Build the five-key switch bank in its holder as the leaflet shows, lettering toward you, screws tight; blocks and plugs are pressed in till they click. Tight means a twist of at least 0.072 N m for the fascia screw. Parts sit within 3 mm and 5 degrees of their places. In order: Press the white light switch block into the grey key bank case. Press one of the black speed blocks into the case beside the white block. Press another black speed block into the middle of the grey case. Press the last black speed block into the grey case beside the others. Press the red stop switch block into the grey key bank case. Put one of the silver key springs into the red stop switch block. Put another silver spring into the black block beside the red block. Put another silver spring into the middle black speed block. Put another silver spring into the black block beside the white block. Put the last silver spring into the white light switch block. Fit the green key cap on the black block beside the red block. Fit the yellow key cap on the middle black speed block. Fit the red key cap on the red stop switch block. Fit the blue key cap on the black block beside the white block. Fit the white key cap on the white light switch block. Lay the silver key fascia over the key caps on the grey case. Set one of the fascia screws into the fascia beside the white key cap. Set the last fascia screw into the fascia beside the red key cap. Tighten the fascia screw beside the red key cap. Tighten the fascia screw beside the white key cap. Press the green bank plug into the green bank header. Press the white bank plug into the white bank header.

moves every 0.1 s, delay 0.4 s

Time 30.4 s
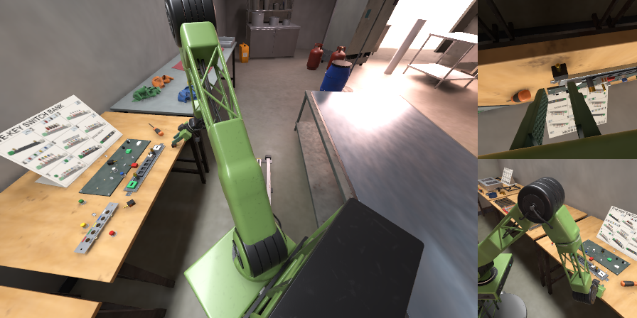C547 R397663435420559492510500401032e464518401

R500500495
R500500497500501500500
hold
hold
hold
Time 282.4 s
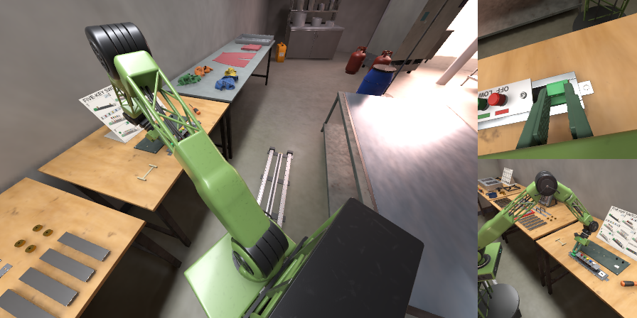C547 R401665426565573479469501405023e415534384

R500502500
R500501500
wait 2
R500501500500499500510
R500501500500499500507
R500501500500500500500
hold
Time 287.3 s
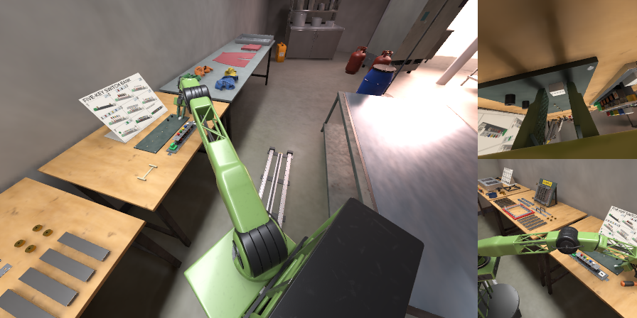C547 R389669503481574436596500472030e446598440

R500500500
hold
hold
hold
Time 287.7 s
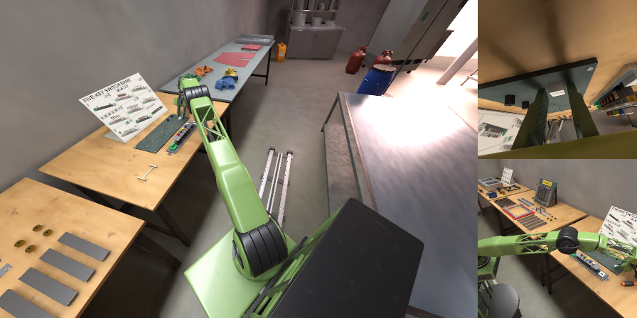C547 R389669503481574436596500472028e446598440

hold
hold
hold
hold
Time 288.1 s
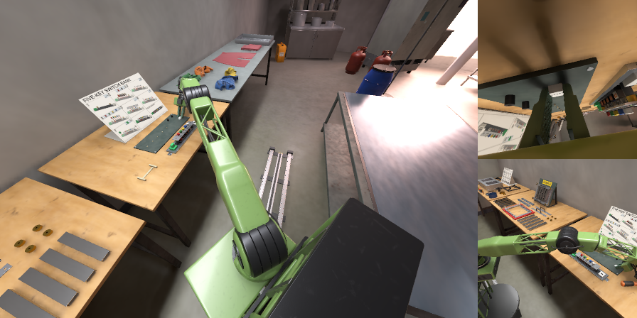C547 R389669503481574436596500472019e446598440

hold
R501497500501501498500
R503494499502503496500
R506491497506508491500
R511490495509512485500
R515489494512516479500
R517493494514520475500
R518494493515521474500
R519494492515521474500
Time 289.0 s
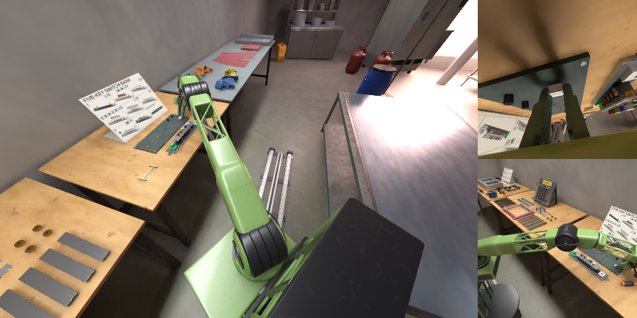C547 R391668502483577439594495466019e447590438

R519496493514521473500
R519497492514521473500
R519498492514521473500
R520497492515521473500
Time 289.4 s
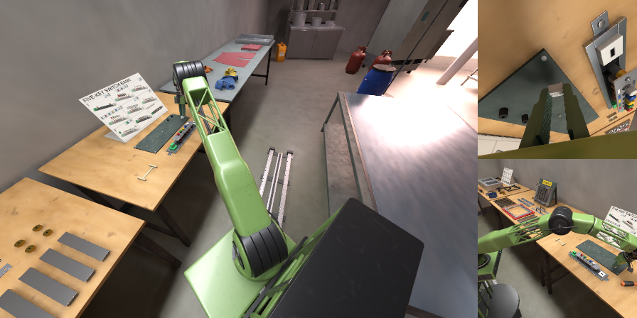C547 R399664499499592460572473436019e445562426

R519498492514521473500
R519498491514522473500
R519498491514522473500
R518498490514521473500
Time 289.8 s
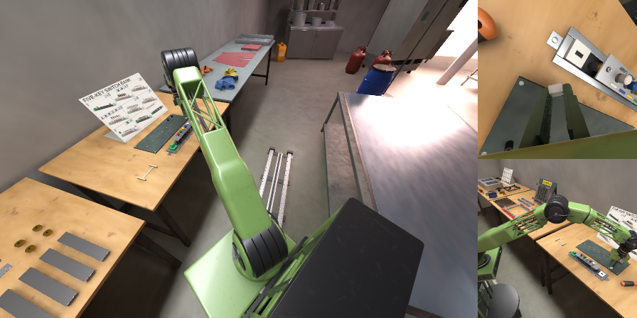C547 R406663496522594474540467415019e442555420

R517499491513519475500
R515502492510517478500
R511503495506512484500
R506504497503507490500
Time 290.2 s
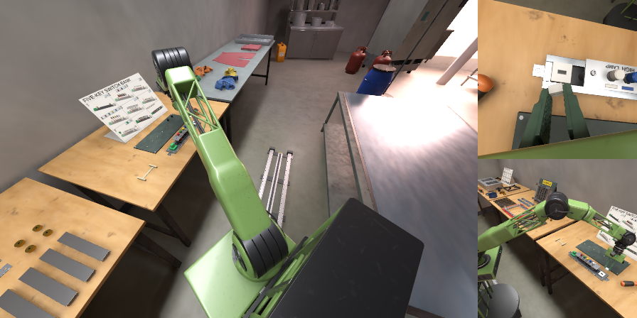C547 R414662492550585481499478402019e435555416

hold
R500501500501501499500
hold
R500500500500500500500
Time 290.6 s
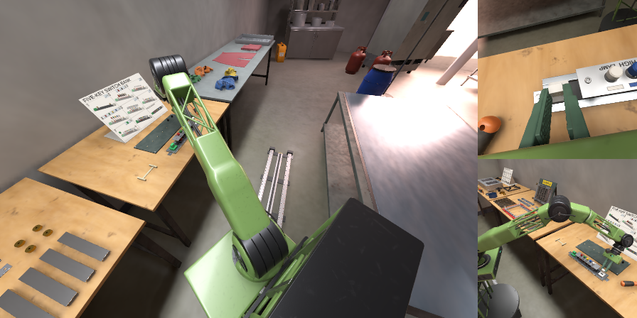C547 R421662489569569478472497404019e431561417

hold
R501501500501500503500
R502502499503500507500
R502502499
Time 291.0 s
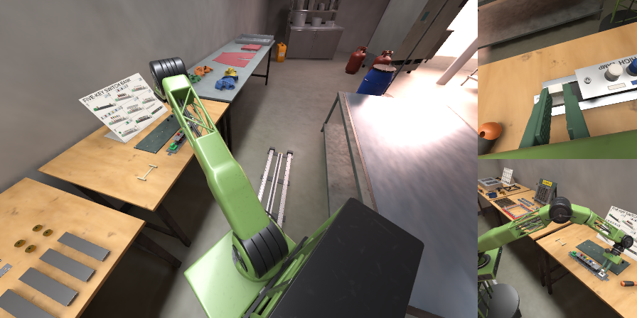C547 R421662489571567477469500405019e430563418

R500504500
R499505500
R500504500
R501506500
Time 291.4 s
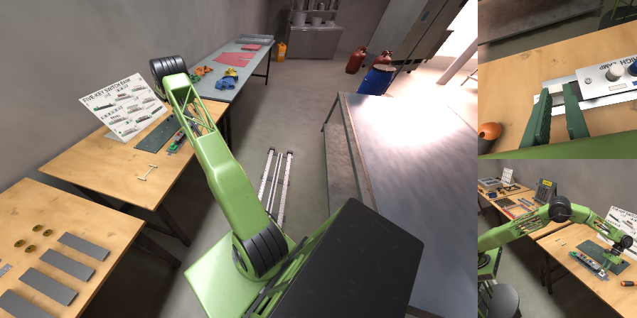C547 R422663488567571479469501405019e432559417

R501508499
R502510499
R502510499
hold
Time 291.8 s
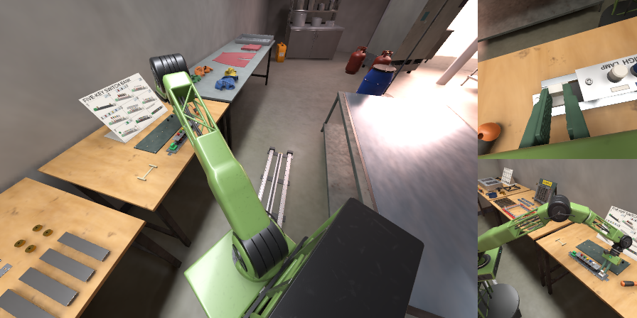C547 R422664489567572479469501405019e432560417

hold
R501503500
R500501500
R500500500
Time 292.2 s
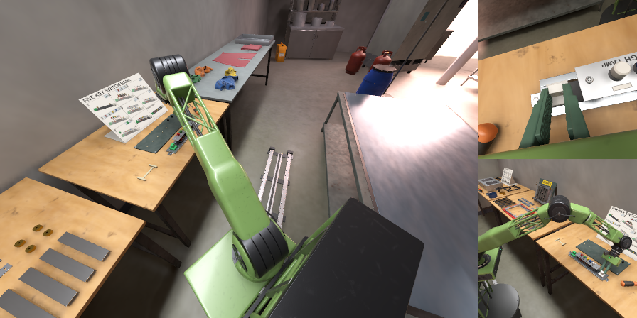C547 R422666488567571479469501405019e431561418

hold
hold
R500500500500500500510
R500500500500500500509
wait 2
R500499500
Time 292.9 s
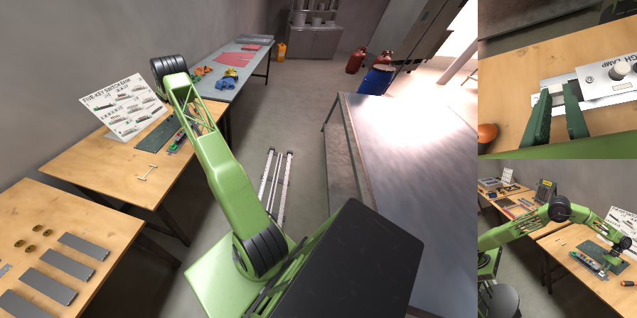C547 R422666488567572479469501405019e432560417

R500496500
R500490500500500501500
R499482499
R498475496500500504500
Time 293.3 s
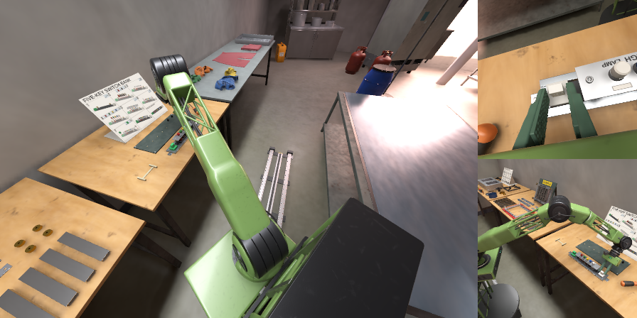C547 R422666488567572479469501405028e432560417

R494473489501499510500
R491473481503499515500
R487475473504499520500
R485478469504499523500
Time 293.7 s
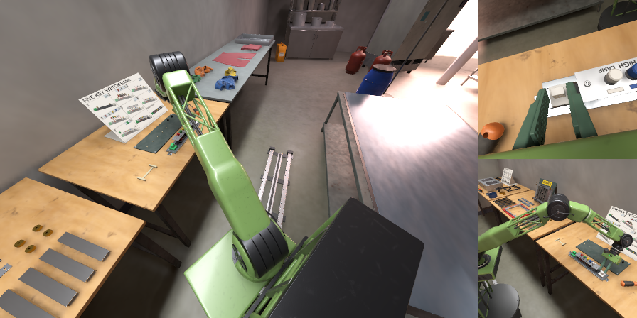C547 R421660488566573479469500405028e432558416

R486478467506500525500
R485479466507501525500
R487478466508502523500
R488479467509503522500
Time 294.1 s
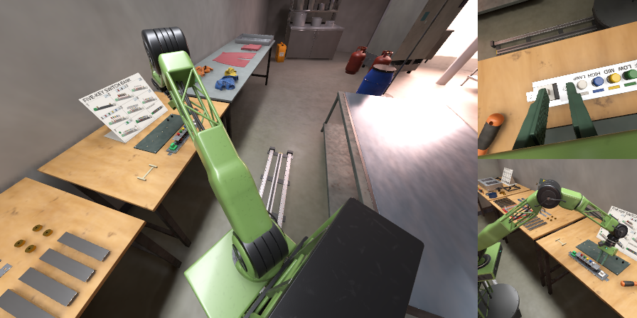C547 R416648477543589484472497404028e441532403

R492483473507503518500
R496488482505502512500
R497496492503501506500
hold
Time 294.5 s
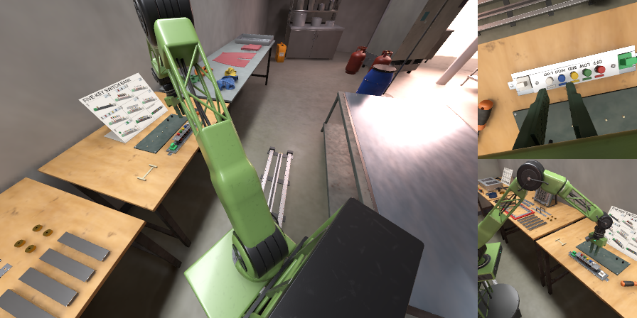C547 R411641465515599494471498404028e450514390

hold
R500500500
hold
hold
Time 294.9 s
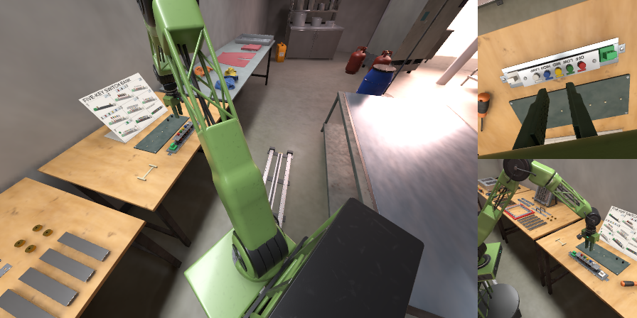C547 R409636458500600501469501405028e457503379

hold
hold
hold
hold
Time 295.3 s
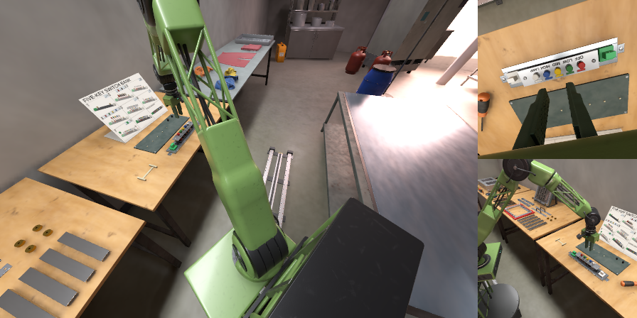C547 R409636458500600500469500405028e457502379

hold
hold
hold
hold
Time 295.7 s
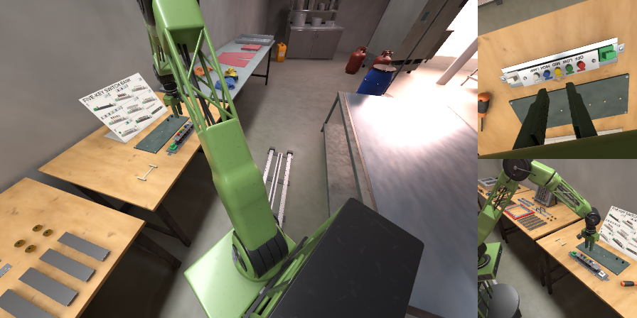C547 R409636458500600500469500405028e457503379

hold
hold
hold
hold
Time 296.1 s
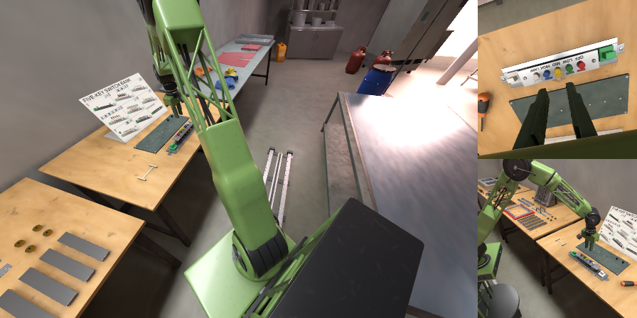C547 R409636458500600500469500405028e457503379

done
